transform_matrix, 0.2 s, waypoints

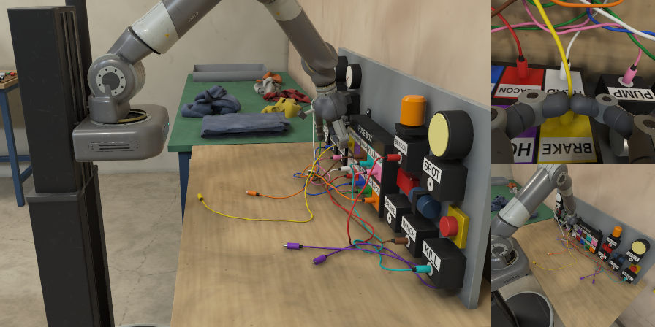R 674 212 129, 28 12 -95, -10 99 10, 0, tips 0 -15 159, 30 100 174, 0 6 161, -30 100 174. Base. Camera 294 -1254 573, 6 95 -32, 100 -7 -1
matrix: -0.954 -0.104 0.281 0.674 -0.071 0.990 0.125 0.212 -0.291 0.099 -0.952 0.129; gripper: 0.000; thumb: 0.000 -0.015 0.159; index: 0.030 0.100 0.174; middle: 0.000 0.006 0.161; ring: -0.030 0.100 0.174
base: 0.000 0.000 0.000

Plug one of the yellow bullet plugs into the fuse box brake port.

matrix: -0.953 -0.106 0.284 0.674 -0.073 0.989 0.125 0.213 -0.294 0.098 -0.951 0.130; thumb: 0.000 -0.011 0.155; index: 0.030 0.110 0.168; middle: 0.000 0.002 0.155; ring: -0.030 0.110 0.168
